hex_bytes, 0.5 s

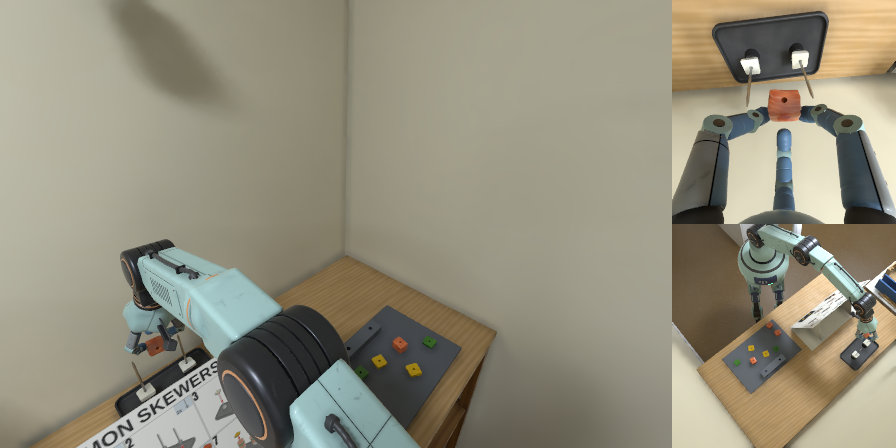R -405 534 487, -37 91 22, -91 -30 -28, 26, tips 0 -24 146, 23 13 146, -11 7 142. Base. Camera 738, 0 47 88, 100 0 0

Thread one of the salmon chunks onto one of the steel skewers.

5D22BD6637E98D6C07EAD800800800800800800800800800800800800
